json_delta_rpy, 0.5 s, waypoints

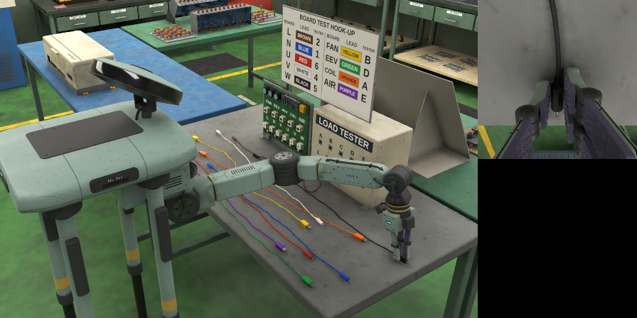R 742 -445 872, 0 -20 -98, 100 -1 0, 12. Base. Camera -327 -1225 1900, 47 74 -49, 84 -54 -2

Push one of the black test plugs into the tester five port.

{"arm": {"position": {"x": 2.5, "y": 22.2, "z": 40.0}, "rotation": {"roll": 0.1, "pitch": -0.2, "yaw": 4.7}, "grip": 0.00}, "base": {"forward": 0.3, "left": -0.4, "turn_left": 0.0}}
